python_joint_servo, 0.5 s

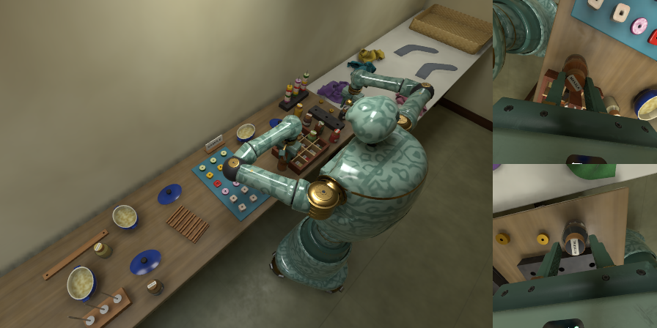R joints 92 90 -95 105 116 -96 -48, 375 -514 943, 0 -1 -100, -100 -2 0, 48. L joints 93 27 -83 126 131 -119 59, 342 71 1015, -1 -1 -100, 98 18 -1, 32. Torso joints 328. Base. Camera -43 697 1958, 41 -41 -82, -68 -73 2
right.servo_j([1.605, 1.579, -1.654, 1.824, 2.025, -1.676, -0.831])
right.gripper.move(0.048)
left.servo_j([1.627, 0.479, -1.442, 2.197, 2.283, -2.069, 1.024])
left.gripper.move(0.032)
torso.move(0.328)
base.move(0.000, 0.000, 0.000)

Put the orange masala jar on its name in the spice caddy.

right.servo_j([1.607, 1.580, -1.652, 1.826, 2.027, -1.679, -0.830])
left.servo_j([1.890, 0.288, -1.403, 1.959, 2.561, -2.109, 1.038])
left.gripper.move(0.000)
torso.move(0.327)
